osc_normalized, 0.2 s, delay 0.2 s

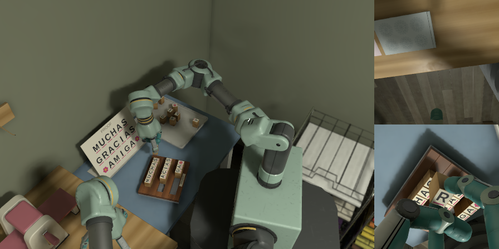R 449 -228 112, -11 -1 -99, -99 -10 11, 28, tips 0 27 106, 17 8 147, -18 9 147. L 411 226 248, 0 0 -100, 0 -100 0, 142, tips 0 82 147, 71 -41 147, -71 -41 147. Base. Camera 119 580 1161, 16 -66 -73, -97 -23 0

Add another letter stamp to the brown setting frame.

[-0.090, 0.174, -0.011, 0.003, -0.005, 0.518, 0.81, 0.000, 0.000, 0.000, 0.000, 0.000, 0.000, 0.000, 0.000, 0.000, 0.000, 0.000, 0.000, 0.000, 0.000, 0.000, -1.00, 0.000, 0.000, 0.000, 0.000, 0.000, 0.000, 0.000, 0.000, 0.000, 0.000, 0.000, 0.000]
